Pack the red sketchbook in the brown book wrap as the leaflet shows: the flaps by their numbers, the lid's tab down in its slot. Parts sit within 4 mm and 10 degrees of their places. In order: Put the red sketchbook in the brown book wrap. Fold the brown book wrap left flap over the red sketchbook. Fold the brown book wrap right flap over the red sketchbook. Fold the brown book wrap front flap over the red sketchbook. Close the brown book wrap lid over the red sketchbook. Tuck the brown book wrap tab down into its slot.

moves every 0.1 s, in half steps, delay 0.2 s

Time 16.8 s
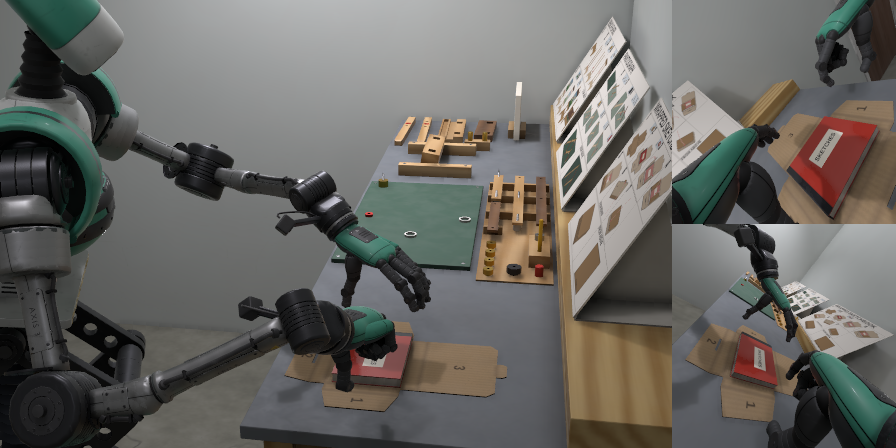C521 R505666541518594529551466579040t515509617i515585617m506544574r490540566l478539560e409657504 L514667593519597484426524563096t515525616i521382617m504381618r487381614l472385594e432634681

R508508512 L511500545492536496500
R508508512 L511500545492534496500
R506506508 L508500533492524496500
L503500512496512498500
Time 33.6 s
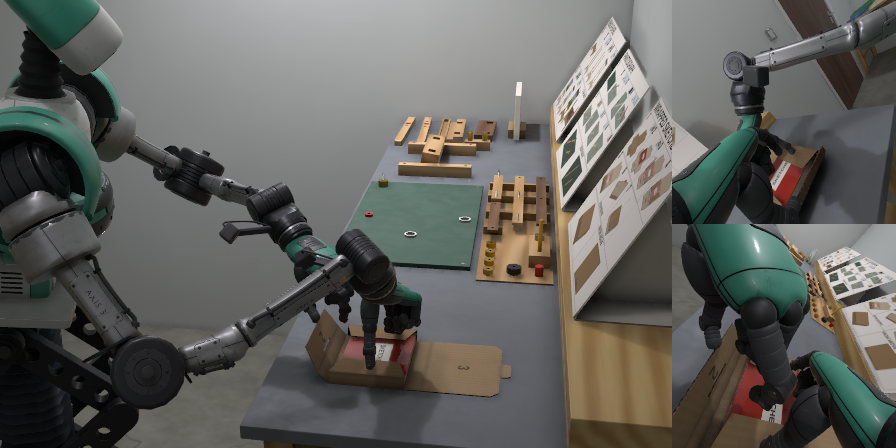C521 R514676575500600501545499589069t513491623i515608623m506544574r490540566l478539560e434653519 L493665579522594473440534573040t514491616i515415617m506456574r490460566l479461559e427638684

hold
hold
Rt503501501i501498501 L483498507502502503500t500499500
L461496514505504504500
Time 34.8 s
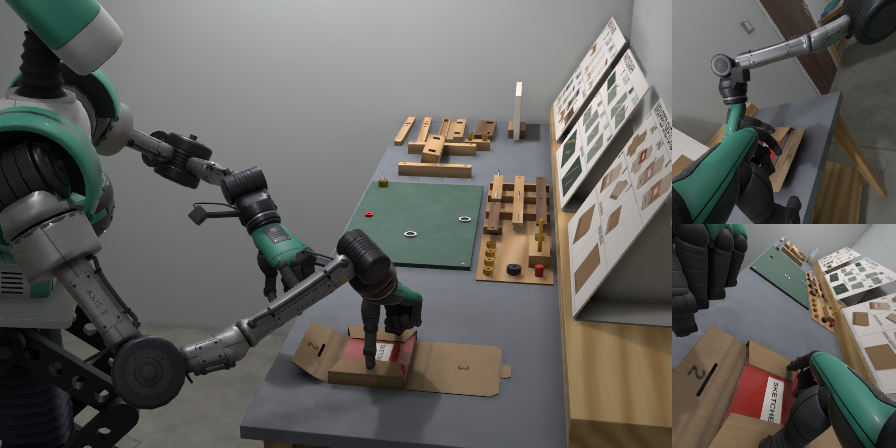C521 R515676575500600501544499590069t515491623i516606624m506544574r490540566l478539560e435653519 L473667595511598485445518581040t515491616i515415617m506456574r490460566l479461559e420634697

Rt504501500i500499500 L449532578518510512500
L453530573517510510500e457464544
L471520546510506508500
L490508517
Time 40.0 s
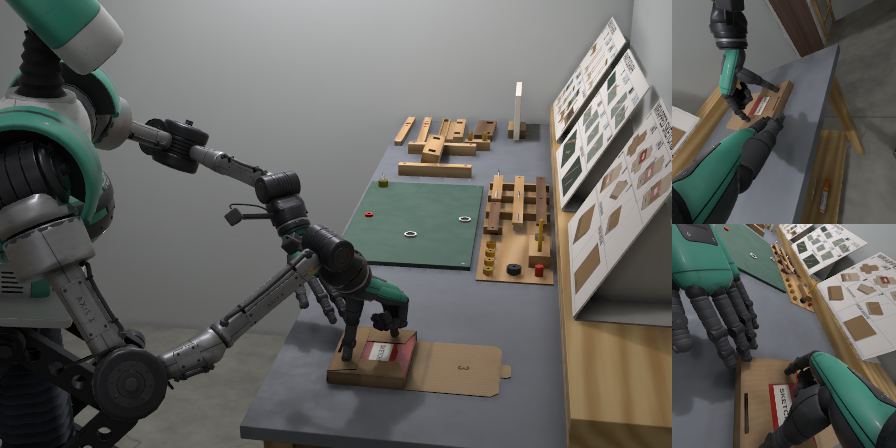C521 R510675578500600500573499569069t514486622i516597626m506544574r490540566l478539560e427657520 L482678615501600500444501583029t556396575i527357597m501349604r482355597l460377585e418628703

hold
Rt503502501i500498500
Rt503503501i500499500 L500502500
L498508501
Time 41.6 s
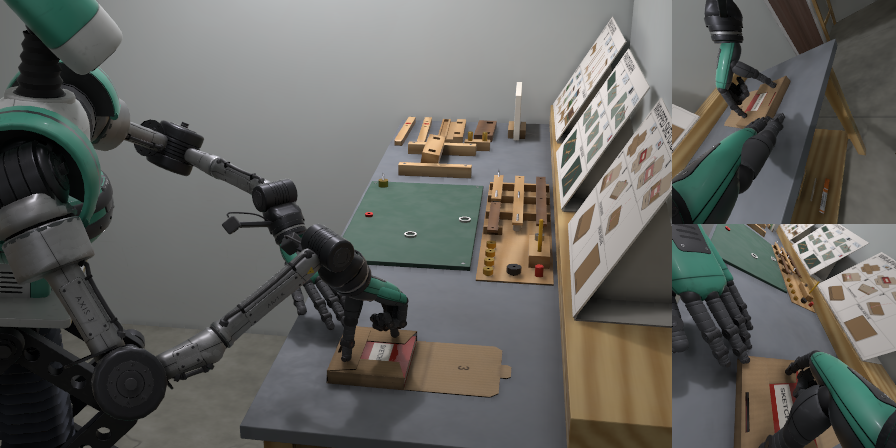C521 R510675578500600500572500569068t514487622i515597626m506544574r490540566l478539560e427657520 L482683617502600498444503583032t556396575i527357597m505341595r482355597l460377585e416629704

Rt505505501 Lm500507509
Lm500508510
Rt504504501 Lm500508510
Lm500509510
Ri500496501 Lm500510511
hold
Lm499512513
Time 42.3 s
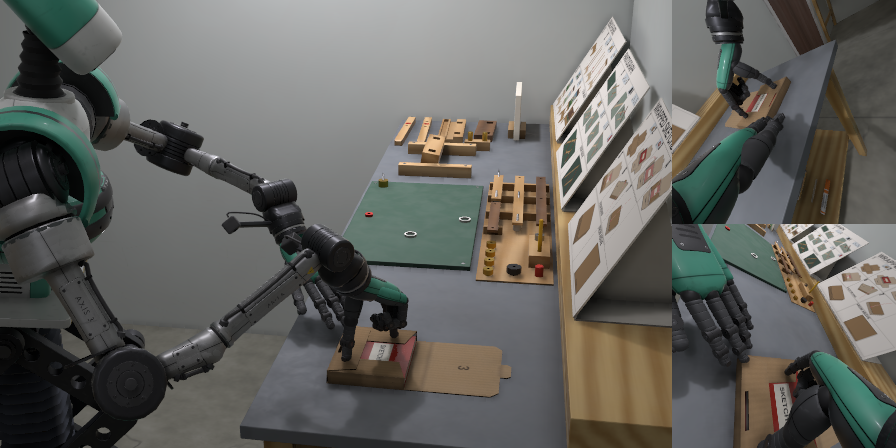C521 R510675577500600500572500569066t516489623i516596626m506544574r490540566l478539560e428657520 L482682616503600498444503583032t556396575i527357597m504343597r482355597l460377585e416629704

Lm499512513
Lm499513513
Ri500497500 L499512503m499514514
hold
Ri500498500
Rt503503501 Lm499513513
Ri500498501 Lm499514514
hold
Ri500497501
Ri500498500 Lm499515515
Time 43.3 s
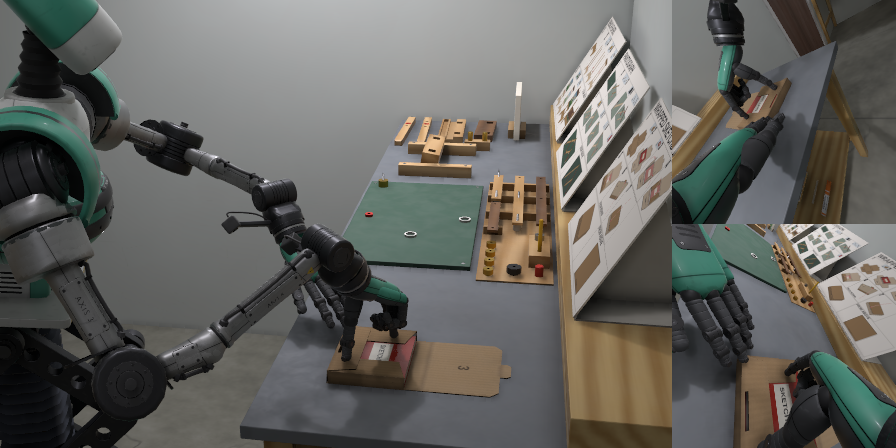C521 R510675577500600500572500569066t515488623i515595626m506544574r490540566l478539560e428657520 L482682616503600497444504583030t556396575i527357597m504345600r482355597l460377585e416629704

Ri500499500
hold
hold
Rt503504500i501500500 Lm499515514
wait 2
Rt504503501 Lm499515514
Rt503503501i500499500
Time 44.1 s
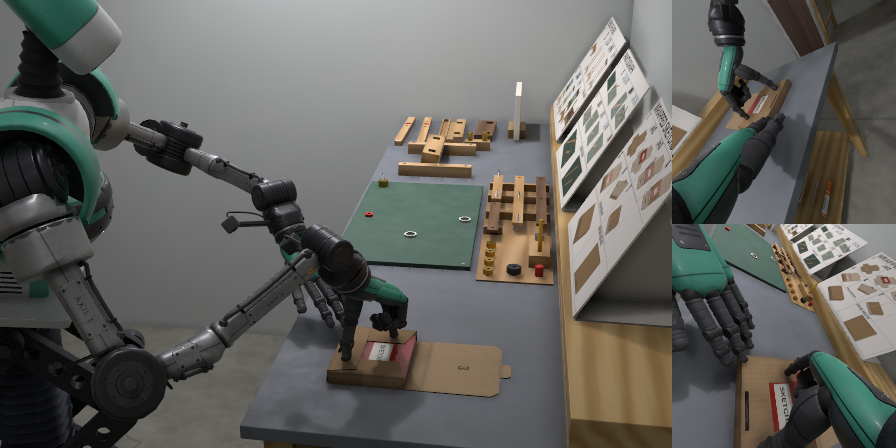C521 R510675577500600500572500569066t515488622i516596626m506544574r490540566l478539560e427657520 L482682616504600497444505583030t556396575i527357597m505346602r482355597l460377585e416629704

hold
hold
Lm498515514
hold
Ri500498501
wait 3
Ri500499500 Lm496512511
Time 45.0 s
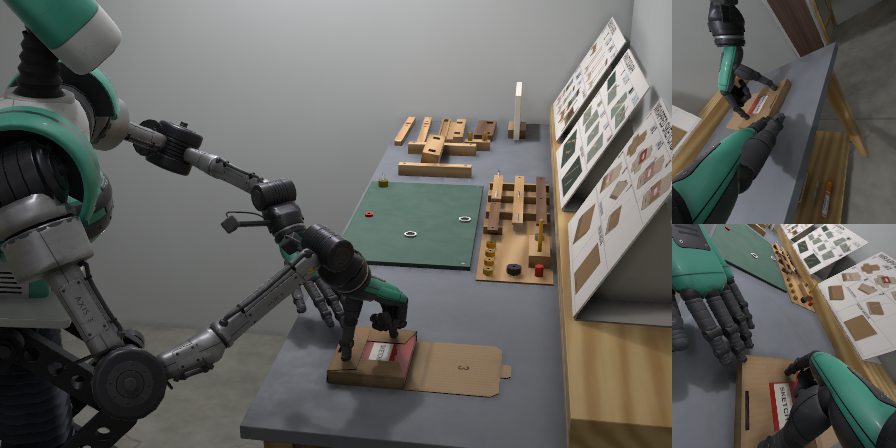C521 R510675577500600500572500569066t515489622i515596626m506544574r490540566l478539560e428657520 L482682616504600497444505583029t556396575i527357597m506348603r482355597l460377585e415629704

Ri500500499
Lm496511511
Ri500501500 Lm496511510
Lm495511510
Ri501500500
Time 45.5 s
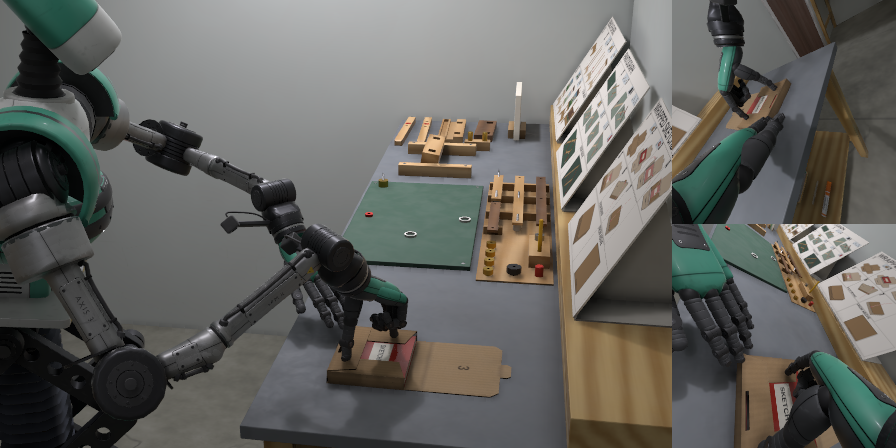C521 R510675577500600500572500569066t515489622i515596625m506544574r490540566l478539560e428657520 L482682616504600497444505583029t556396575i527357597m506348604r482355597l460377585e415629704

Ri501499500 L502512503m495510509
L504506499
L508500497
L509496496m495508507
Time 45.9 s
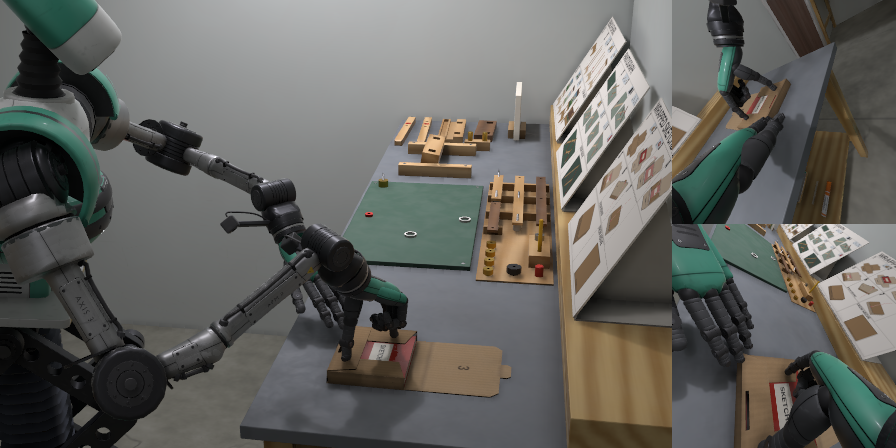C521 R510675577500600500572500569066t515489622i516597626m506544574r490540566l478539560e428657520 L482682616503600497445505583029t556396575i527357597m505348604r482355597l460377585e415629704

L508492497
Ri500498501 L507490500m494505504
L507488503m495503503
Rt503503500 L507488503
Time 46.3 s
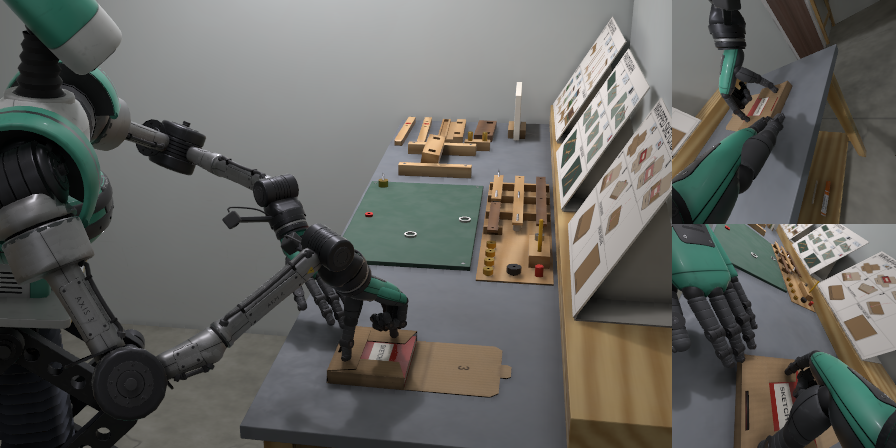C521 R510675577500600500572500569066t516489622i516597626m506544574r490540566l478539560e428657520 L482680615502600498445502583026t556396575i527357597m505354609r482355597l460377585e417629703

L504490502m497500501
Ri500499500 L504494502m499499499
Rt503503501 L505496504m502494494
Ri500501500 L505498504m504494494
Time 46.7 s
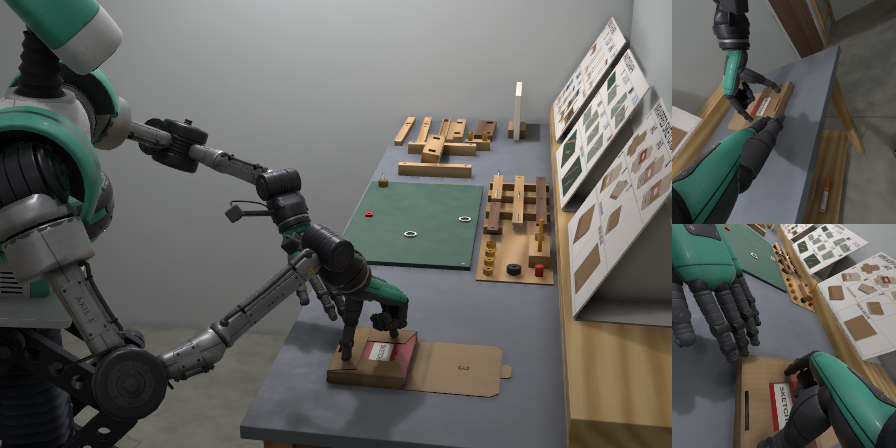C521 R510675577500600500572500569066t516489622i516596626m506544574r490540566l478539560e428657520 L483677615501600500444501583025t556396575i527357597m500356611r482355597l460377585e418628703

L503500505m504492492
Ri500501499
Ri500502499
Ri500502499
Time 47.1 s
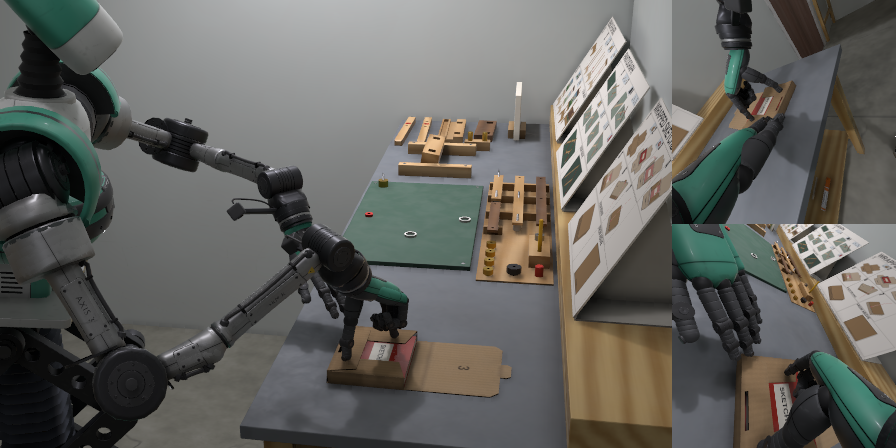C521 R510675577500600500572500569066t516489622i516596626m506544574r490540566l478539560e428657520 L484677616500600500444500583029t556396575i527357597m504348604r482355597l460377585e418627703

hold
L503502501
L501508502
L499514503
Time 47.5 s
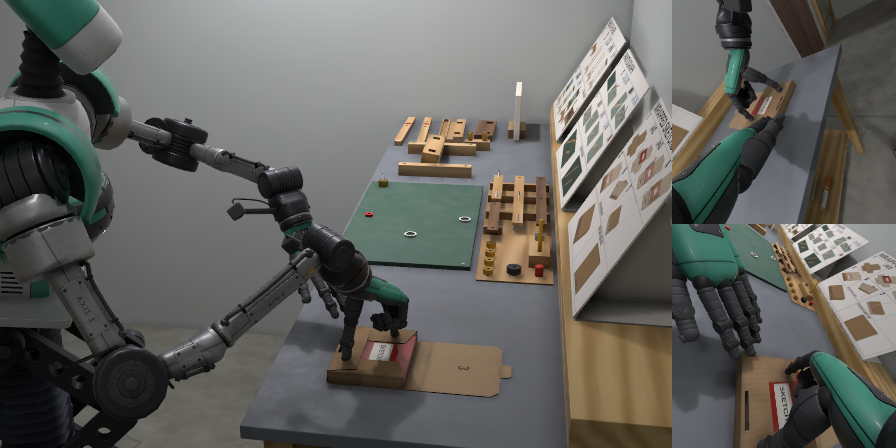C521 R510675577500600500572500569067t516489623i516598625m506544574r490540566l478539560e428657520 L484677616500600500444500583030t556396575i527357597m504346602r482355597l460377585e418627703

Ri499500500 L499516503
Ri499499500 L501514502
L502514499
Ri500498500 L500516500m500500499
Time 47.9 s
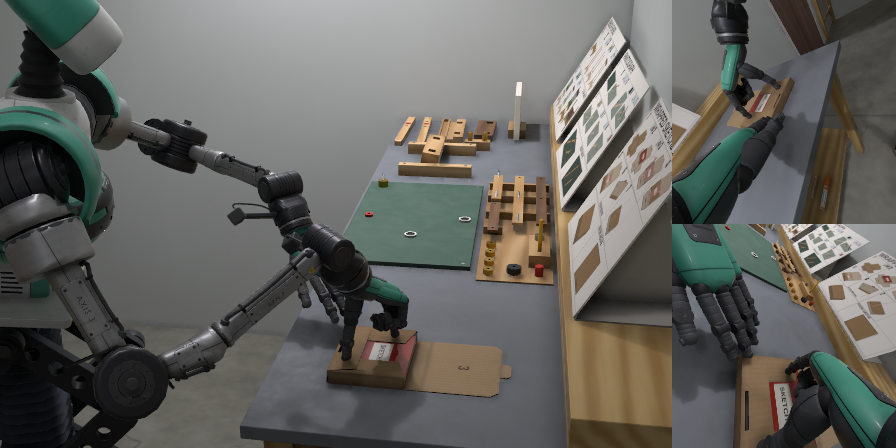C521 R510675577500600500572501569067t516489623i515598625m506544574r490540566l478539560e428657520 L484680617500600500444500583030t556396575i527357597m504346602r482355597l460377585e418628703

Ri500498501 L499520503
Ri501497501 L501520504m500502502
Lm500502503
hold
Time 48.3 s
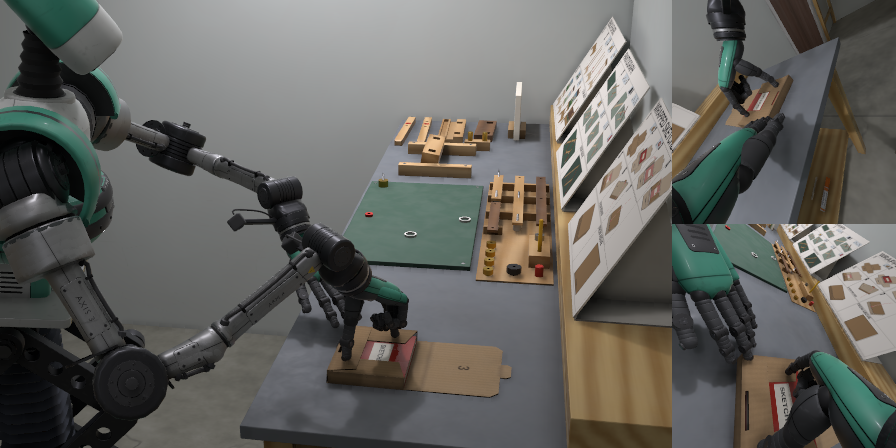C521 R510675577500600500572500569066t516489623i515597626m506544574r490540566l478539560e428657520 L484682617501600499444502583032t556396575i527357597m504343596r482355597l460377585e417629703

hold
Lm500505507
R500508500t501509503i500495501 L501508502m500506508
R500492500t500515502i500492500 Lm500507509
R502474499t500518498i500489494 Lm500508510
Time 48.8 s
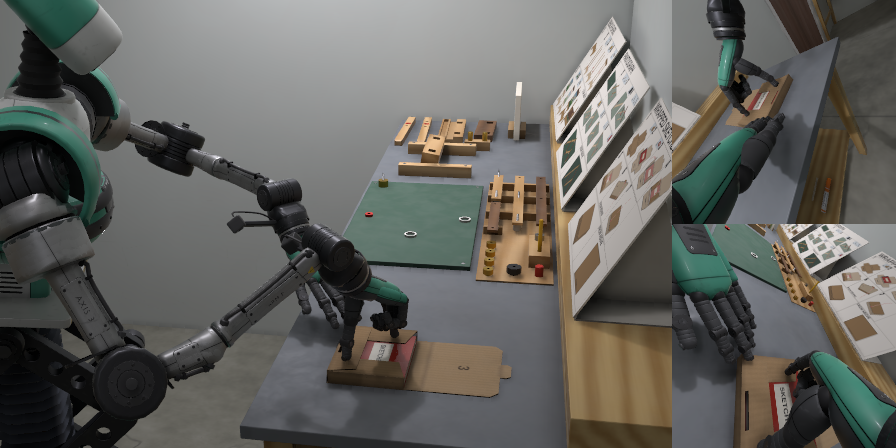C521 R510675577500600500572500569066t516489623i515597626m506544574r490540566l478539560e428657520 L484683617502600498444503583032t556396575i527357597m504341595r482355597l460377585e416630703

R508466497t499513494i500492491 L500508500m500509511
R518470495502502499500t499510488i500492485 Lm499510512
R540480485505504497500t500510487i500494490 Lm499511512
R568484476507506493500t500511498i500491497m500500499r500500499l501500499 Lm499511513
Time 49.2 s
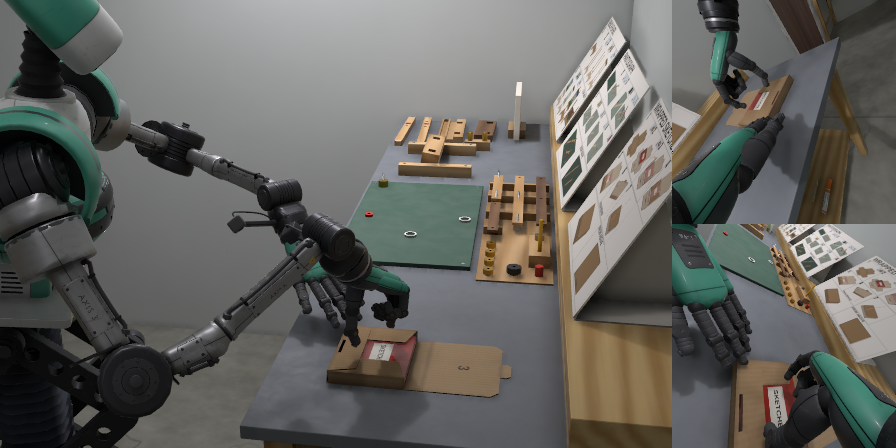C521 R511670577500600500573500569041t516507620i516584619m506544574r490540566l478539560e429656520 L484682617502600498444503583032t556396575i527357597m505342597r482355597l460377585e416630703

R588488467509510489500t499500498i499500498m500500501r500500499l501500500 Lm499512513
R597490465509512489500t499502497i500498499m500500499 Lm499513514
R594492468508514490500t500509493i501492496m500500498r500500498l500500498 Lm499514514
R585494472506514491500t502518493i503484495m500500497r500500497
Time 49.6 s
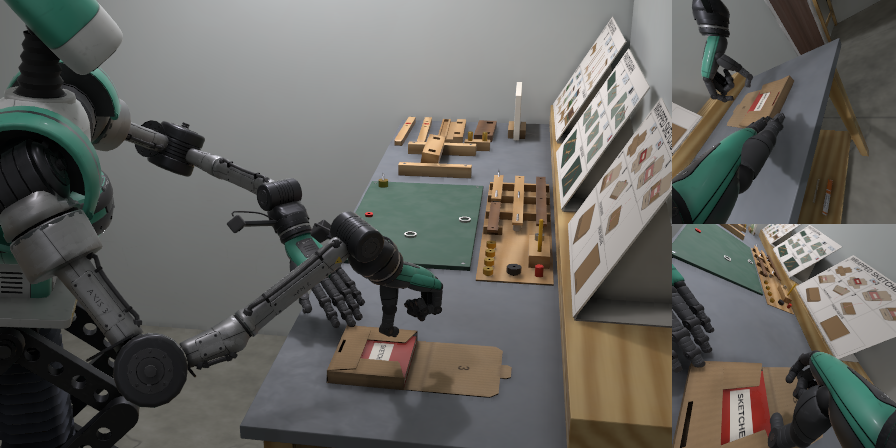C521 R526667572506600506576492564029t515516613i515577612m506544574r490540566l479539559e435653521 L484682617503600497444504583031t556396575i527357597m504344599r482355597l460377585e416630703

R569500477503516493500t501496499i500504498m500500501r500500501l500500501
R555504485499516498500t501494499i500505499l500500502 Lm500514513
R547508487498518501500t500489500i499511500r500500502 Lm500514514
R545512489497518502500
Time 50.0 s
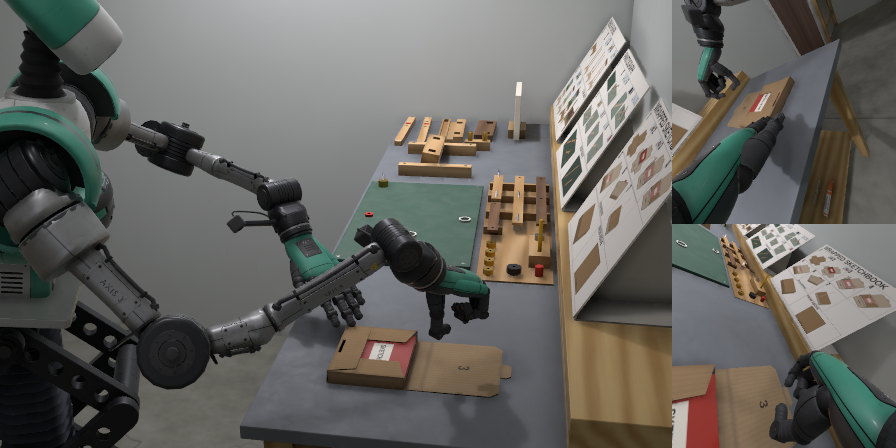C521 R543666566511599508582487555019t516523608i517571608m506544573r490540565l479539558e443648524 L484682617503600497444504583030t556396575i527357597m504345600r482355597l460377585e416630703

R544518490496520505500 Lm500514514
R539520490496522508500 Lm499515514
R535524491494524509500 Lm499515515
R532528493495524511500
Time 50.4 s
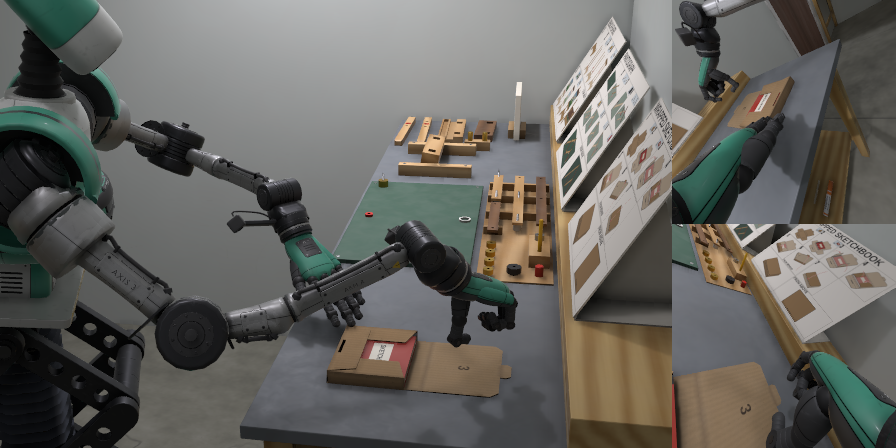C521 R552669563508600505590491544029t517516607i516578608m506544574r490540566l479539560e448643528 L484682617503600497444505583030t556396575i527357597m504345600r482355597l460377585e416630703

R527532496495526513500 Lm500515515
R521534498494526516500 Lm500516515
R512522499495516511500
hold
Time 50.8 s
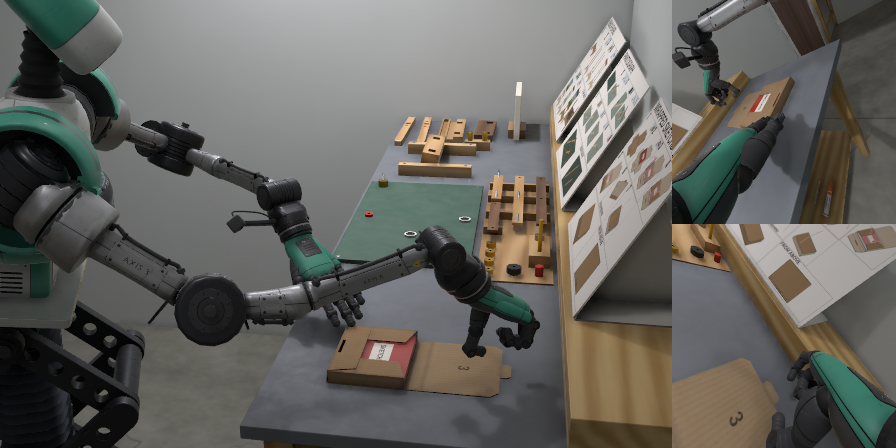C521 R558676562498600501596502527029t517516607i516578608m506544574r490540566l479539560e454637534 L484682617503600497444505583030t556396575i527357597m504346601r482355597l460377585e416630703

Lm499516515
hold
R500504500
R500516500499502503500
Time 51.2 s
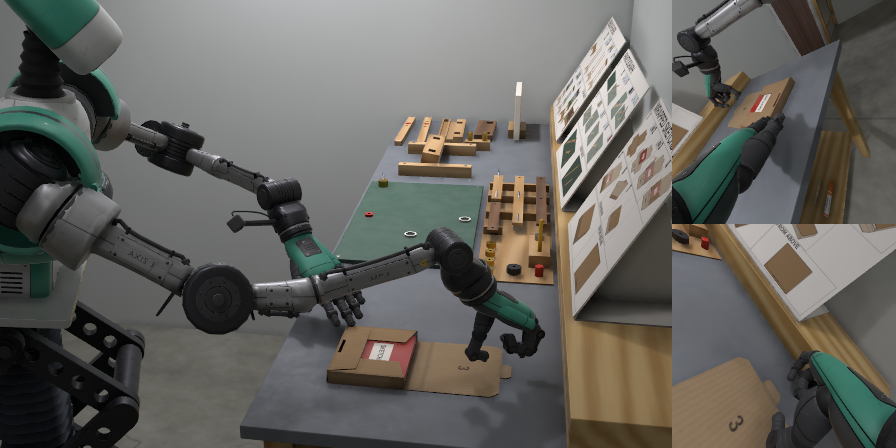C521 R558678562495600499597505522029t517516607i516578608m506544574r490540566l479539560e456634537 L484682616504600496444505583030t556396575i527357597m504346602r482355597l460377585e416630703

R497528499499504506500
R498528501499502506500 Lm500516515
R498522501
R500516500
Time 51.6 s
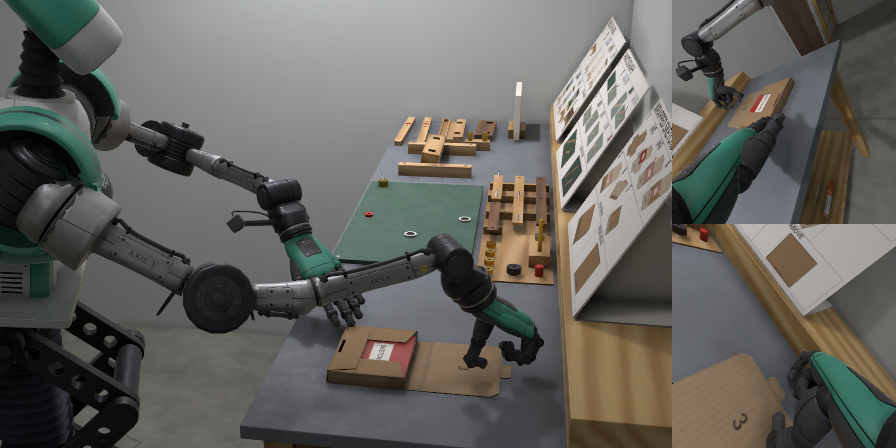C521 R558682562492600499598508521029t517516607i516578608m506544574r490540566l479539560e456634538 L484682617504600496444505583030t556396575i527357597m504346601r482355597l460377585e416630703

R500514500
R502510499 Lm500517515
R502508499
Ri499500500
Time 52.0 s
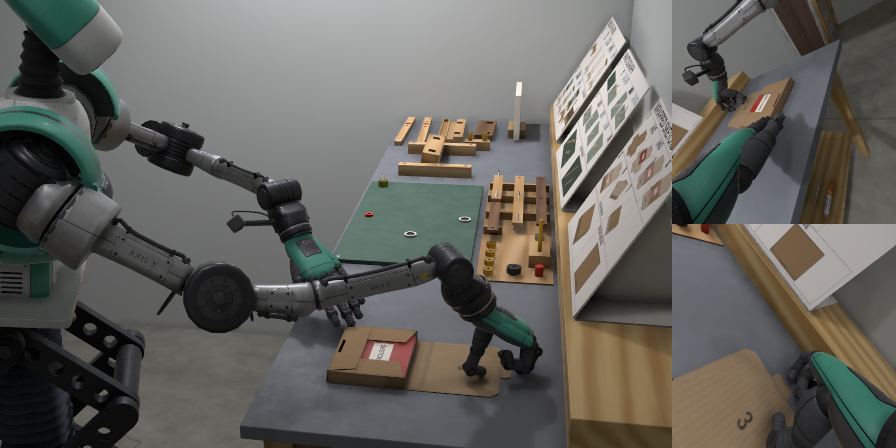C521 R557685562492600499597508521029t517516607i516578608m506544574r490540566l479539560e456635538 L484682617504600496444505583030t556396575i527357597m504346602r482355597l460377585e416630703

hold
R500504500
hold
R500504500i499501501
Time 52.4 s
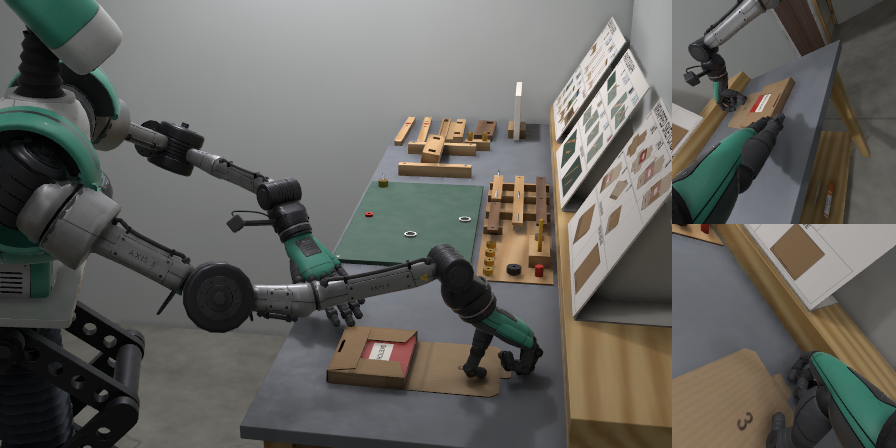C521 R557685562492600499597508521029t516516607i516577607m506544574r490540566l479539560e456635538 L484682616504600496444505583030t556396575i527357597m505347602r482355597l460377585e416630703

R496506501 Lm499516515
R489506502
R485506503
R485508503
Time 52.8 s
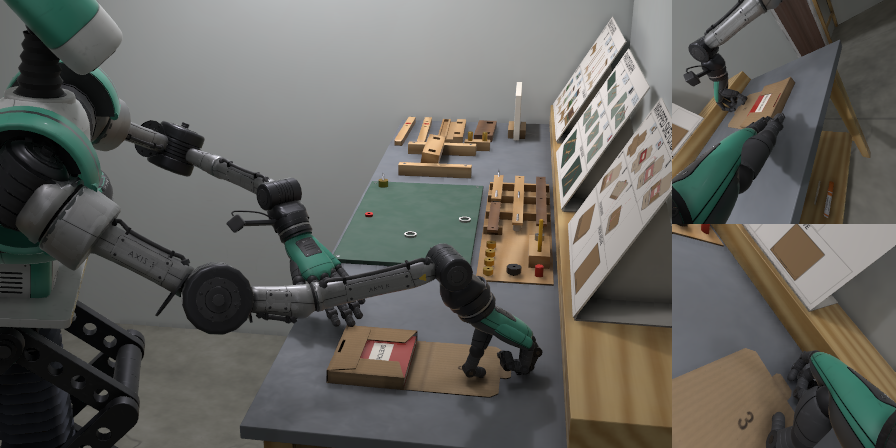C521 R557685562493600499598508521030t517516607i516578607m506544574r490540566l479539560e456635538 L484682616504600496444505583030t556396575i527357597m504347602r482355597l460377585e416630703

R489506502500500500500
R494506502501500497500i500499501
R497506502501500494500i500497501
R497504502502500492500
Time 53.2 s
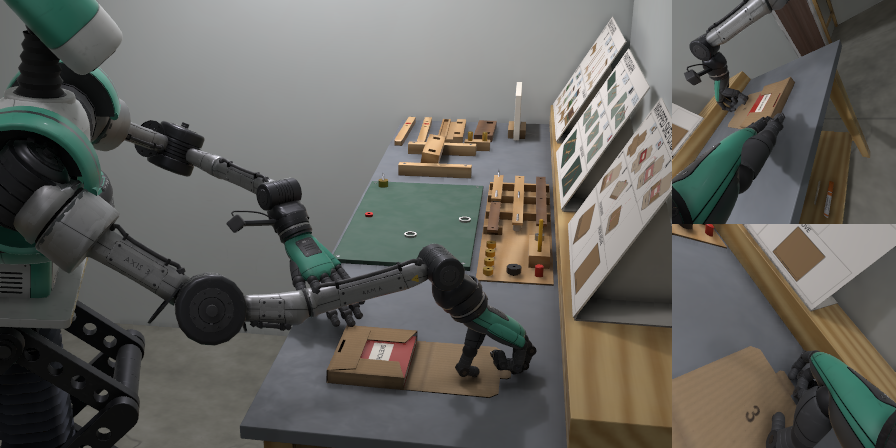C521 R555685562494600499598506520031t517516607i516581608m506544574r490540566l479539560e454638537 L484682616504600496444505583030t556396575i527357597m504346602r482355597l460377585e416630703

R497502502504500488500i500496500 Lm500517515
R497502502503498483500t499500500i500495500
R495500503503498483500
R492500503504500488500i501495498
